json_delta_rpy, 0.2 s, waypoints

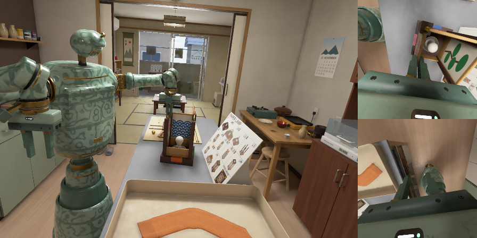R 419 -418 1120, 0 0 -100, -86 -51 0, 40. L 439 236 1085, 0 -1 -100, 93 37 0, 5. Base. Camera 978 -691 1405, -44 85 -30, 88 48 7

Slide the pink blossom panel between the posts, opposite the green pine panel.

{"right": {"position": {"x": -0.1, "y": 0.4, "z": 0.4}, "rotation": {"roll": -0.5, "pitch": 0.1, "yaw": 0.0}}, "left": {"position": {"x": 0.5, "y": -0.1, "z": -6.9}, "rotation": {"roll": -0.1, "pitch": -0.1, "yaw": 0.0}, "grip": 0.00}, "base": {"forward": 0.1, "left": -0.1, "turn_left": 0.0}}
